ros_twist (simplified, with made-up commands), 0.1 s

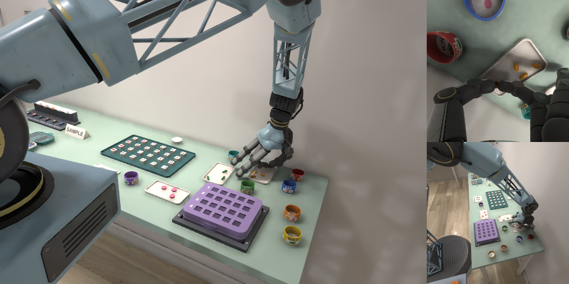R 785 -305 20, 15 8 -99, -53 85 -1, 3, tips 0 -17 157, 30 118 163, 0 10 160, -30 118 163. Camera -148 -350 552, 87 23 -44, 29 -96 6

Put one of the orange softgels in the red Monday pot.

twist: {linear: {x: -0.014, y: -0.159, z: 0.100}, angular: {x: -0.16, y: 0.18, z: -0.92}}
gripper: {position: 0.000}
thumb: {thumb_x: 0.000, thumb_y: 0.000, thumb_z: 0.000}
index: {index_x: 0.000, index_y: 0.000, index_z: 0.000}
middle: {middle_x: 0.000, middle_y: 0.000, middle_z: 0.000}
ring: {ring_x: 0.000, ring_y: 0.000, ring_z: 0.000}
